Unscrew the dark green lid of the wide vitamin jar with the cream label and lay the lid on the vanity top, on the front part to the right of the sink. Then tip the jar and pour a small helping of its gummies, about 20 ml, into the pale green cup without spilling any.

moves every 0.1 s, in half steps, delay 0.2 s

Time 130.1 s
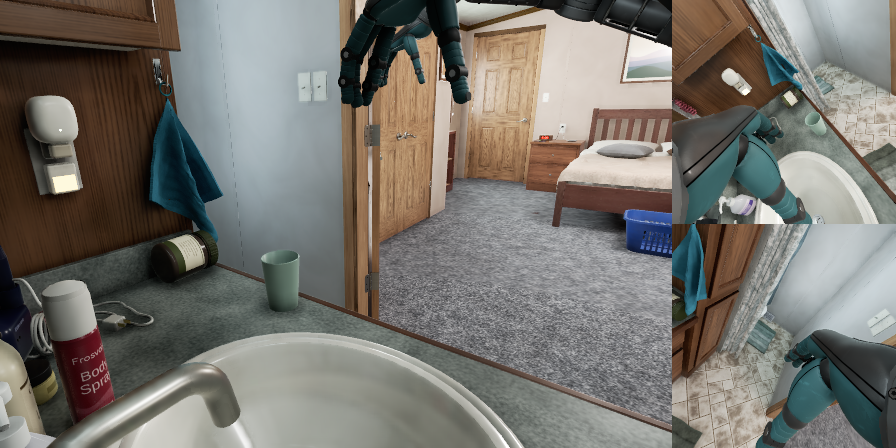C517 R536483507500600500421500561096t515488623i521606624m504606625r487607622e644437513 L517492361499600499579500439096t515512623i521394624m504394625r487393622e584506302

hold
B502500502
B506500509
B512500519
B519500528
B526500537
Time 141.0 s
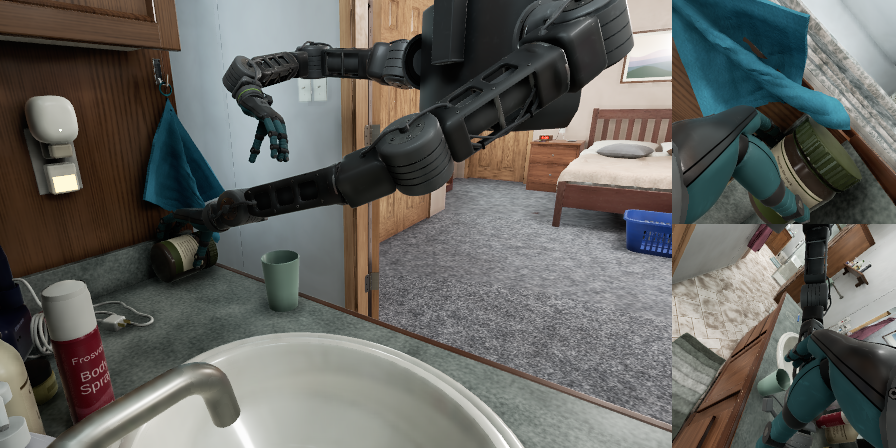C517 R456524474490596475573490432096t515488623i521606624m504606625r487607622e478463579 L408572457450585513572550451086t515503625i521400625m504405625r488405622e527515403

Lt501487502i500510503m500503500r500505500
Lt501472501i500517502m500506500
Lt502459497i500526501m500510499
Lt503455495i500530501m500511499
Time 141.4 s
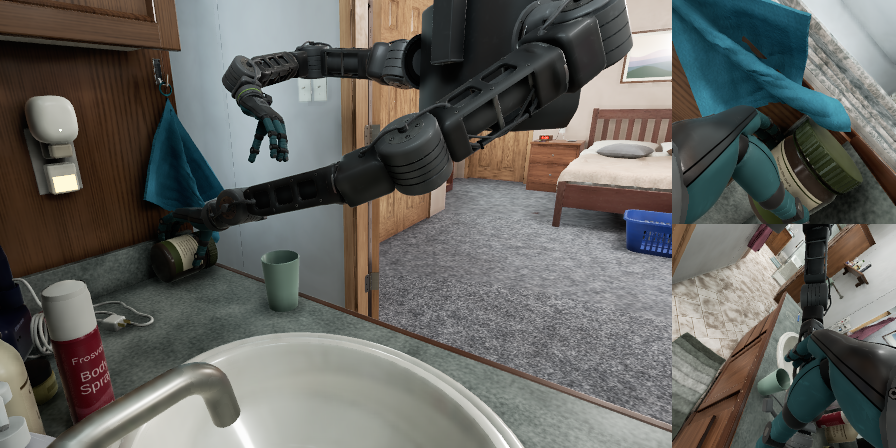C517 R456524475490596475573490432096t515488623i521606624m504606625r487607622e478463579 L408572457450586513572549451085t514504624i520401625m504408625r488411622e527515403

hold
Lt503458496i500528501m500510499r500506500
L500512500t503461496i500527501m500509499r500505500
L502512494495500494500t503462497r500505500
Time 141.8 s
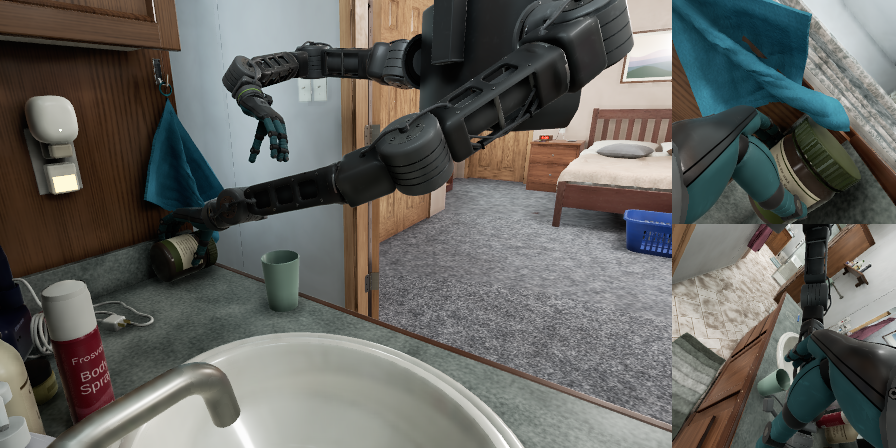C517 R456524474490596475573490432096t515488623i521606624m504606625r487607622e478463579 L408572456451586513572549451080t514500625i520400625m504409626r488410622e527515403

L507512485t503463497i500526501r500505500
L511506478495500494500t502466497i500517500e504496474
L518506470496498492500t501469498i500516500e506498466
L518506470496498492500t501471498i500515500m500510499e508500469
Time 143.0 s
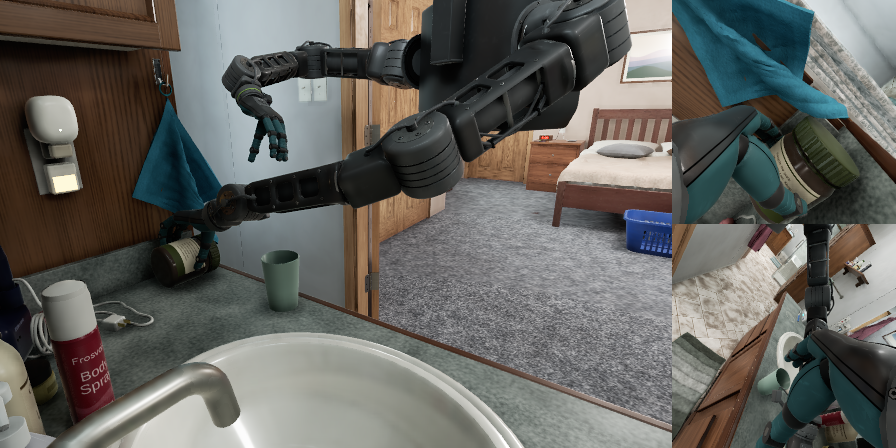C517 R456524475490596475573490432096t515488623i521606624m504606625r487607622e478463579 L412572450455589510574543449076t515498625i520406625m504407625r487410621e528514395

Lt500471499r501506500
Lt500470498i500517500m500512499
Lt500469497i500518500
Lt500468497
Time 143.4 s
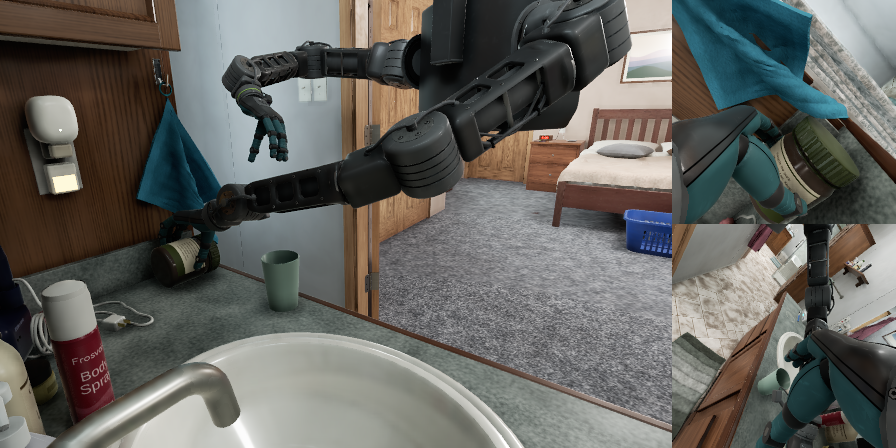C517 R456524475490596475573490432096t515488623i521606624m504606625r487607622e478463579 L412572450455589510574543449076t515498625i520406626m504407625r487410621e528514395

Lt500469497
Lt499470498i500517501
Lt499472498i500516500m500511499
Lt499474499i500515501
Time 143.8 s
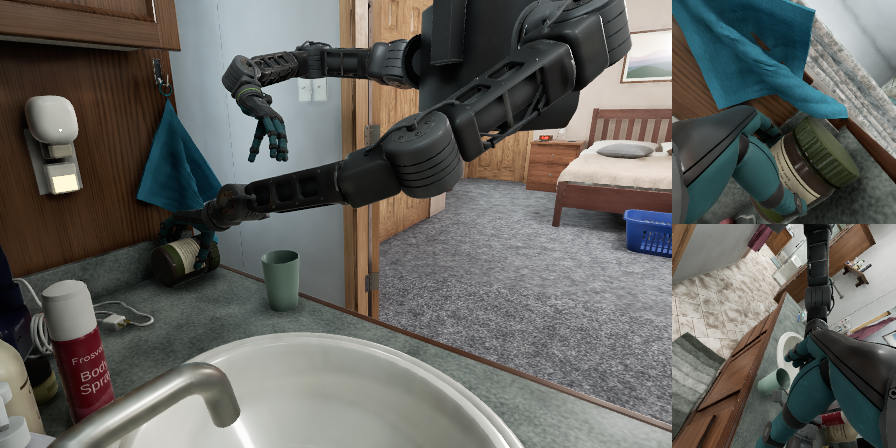C517 R456524475490596475573490432096t515488623i521606624m504606625r487607622e478463579 L412572450455589510574543449076t515498625i520407625m504407625r488410621e528514395

Li500514501m500510500
Lt499484500i500509501m500506500r500503500
L503504499t500497500i500502500m500501500r500501500
L500502500t500502500i500499500m500499500r500498500
Lt500504500i500497500m500497500r500496500
L500504500t500507500i500493500m500492500r500489500
L500506500499500497500t501511498i500489498m500486499r500485500
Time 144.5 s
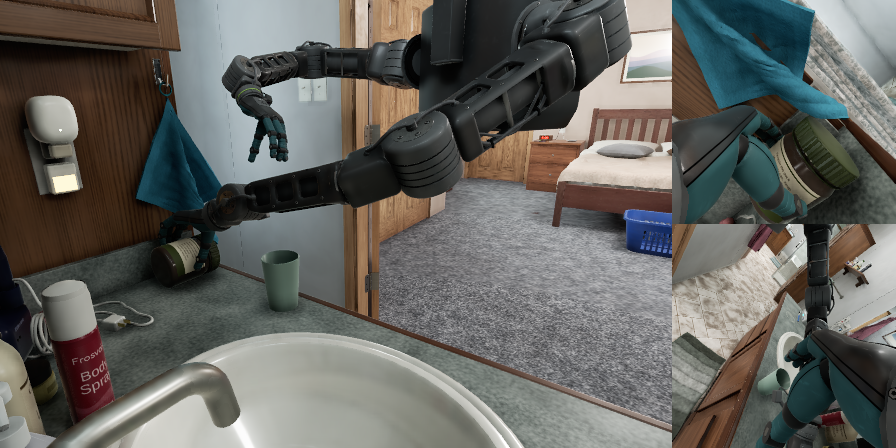C517 R456524475490596475573490432096t515488623i521606624m504606625r487607622e478463579 L412572450455589509575543449079t514500625i520405625m504406625r488409621e528514395

L497508503497502497500i500492499m500490500r500490500
L494512505497502497500m500496500r500495500
L490516505497502495500
L492520506495504494500t500501500i501501500e480478531
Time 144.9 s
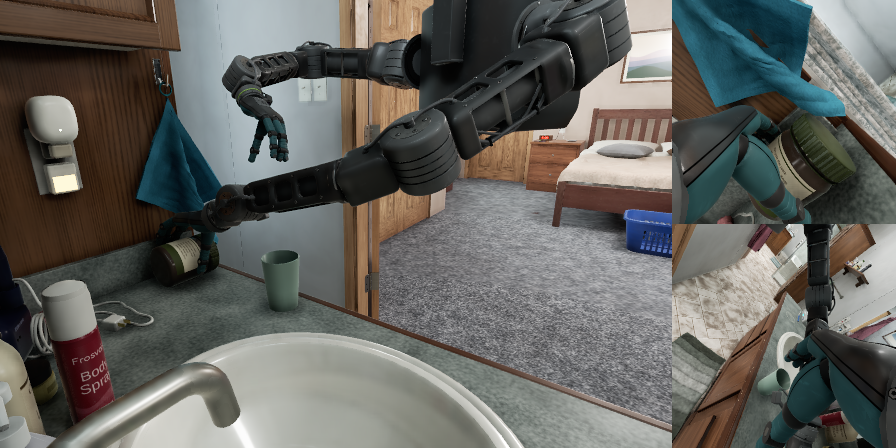C517 R456524475490596475573490432096t515488623i521606624m504606625r487607622e478463579 L412574450457590509575541448096t515510623i520394624m504393625r488394621e527513396

L491516503495504494500e485484533
L493512502497502497500e493498527
L497510501i500498499e499506516
L500508500499500497500e499504510
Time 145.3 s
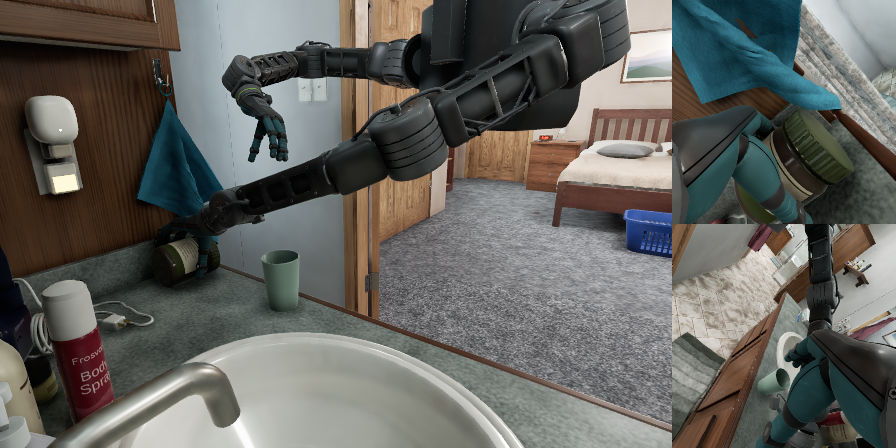C517 R456524475490596475573490432096t515488623i521606624m504606625r487607622e478463579 L410577452460591508575537445096t515512623i521396625m504393625r487393621e523509402

Li500497499
L503506497
hold
hold
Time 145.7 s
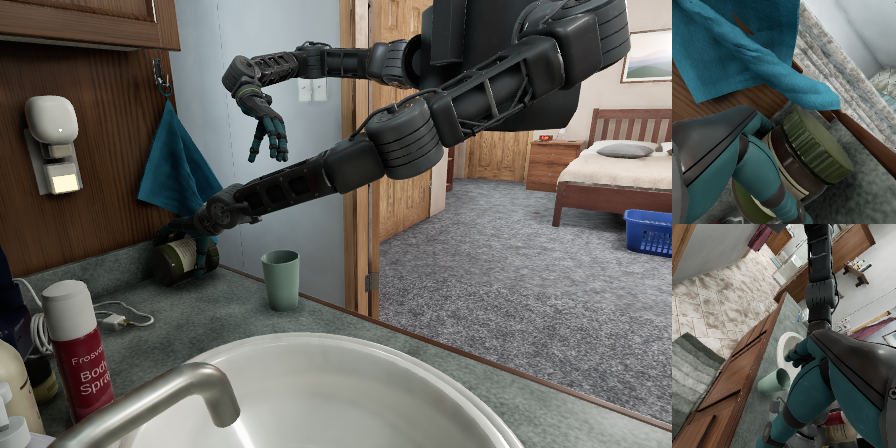C517 R456524475490596475573490432096t515488623i521606624m504606625r487607622e478463579 L409578452461592507575536445096t515512623i521395624m504393625r487393621e523509404

hold
Lt500494502i500502501m500504500r500504500
Lt500483502m500512500r500512500
Lm500512500r500512500
Lm500512500r500507500
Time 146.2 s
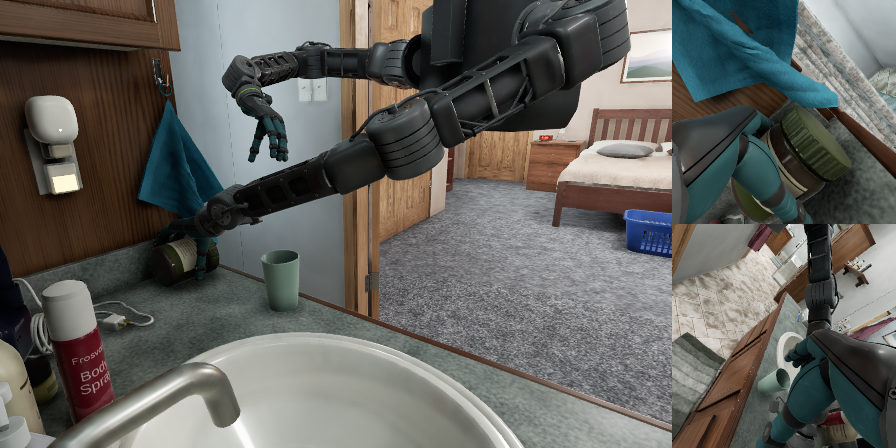C517 R456524475490596475573490432096t515488623i521606624m504606625r487607622e478463579 L409578452461592507575536445096t515511623i521392623m504394625r488394622e523510404

Lt499492502i500509503m500502501r500502501
Lt499475502i500517504m500505500r501503501
Lt500458499i499524505m500510500r501506501
Lt501457498i499521504
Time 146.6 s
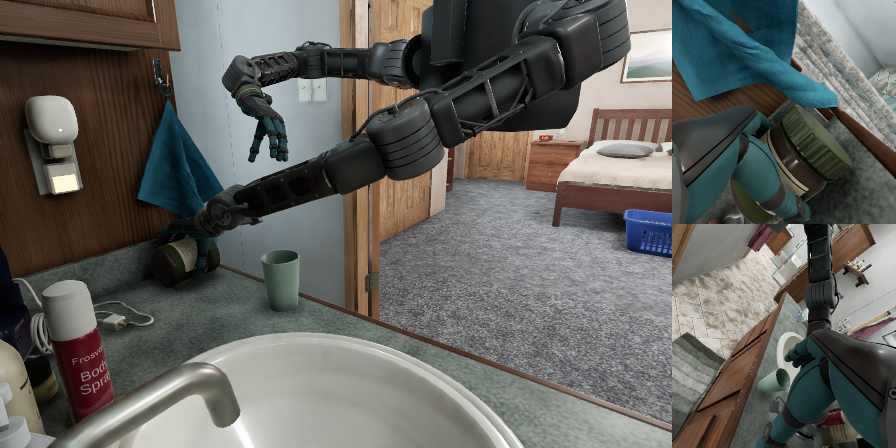C517 R456524475490596475573490432096t515488623i521606624m504606625r487607622e478463579 L409578452461592507575536445090t516503624i521394624m504403625r487401621e523510404

Lt501456496i500521504m500513500
L501498498
L503492497t501457496
L508478488504498501500
